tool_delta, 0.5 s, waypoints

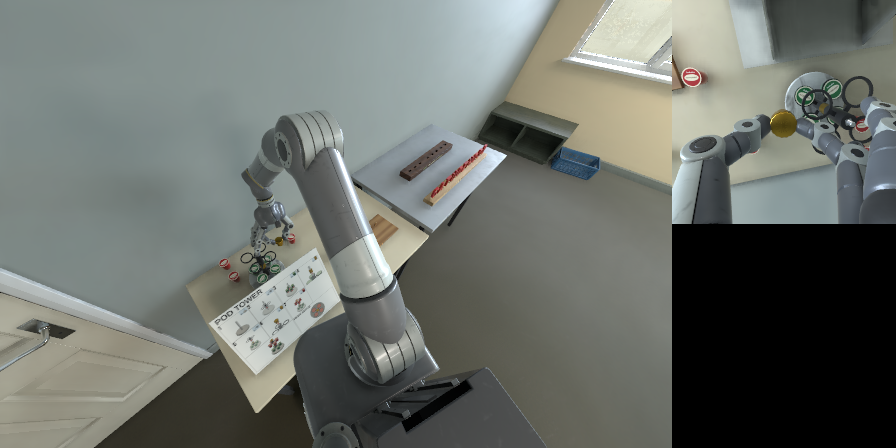R -236 751 521, 7 98 -20, -87 -4 -49, 25, tips 0 -26 175, 30 95 176, 0 22 177, -30 94 176. Base. Camera 1819, 0 78 62, 100 0 0

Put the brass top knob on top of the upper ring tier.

R498595491510502455486t500510497i500500500m500485494r500500500 B500500500
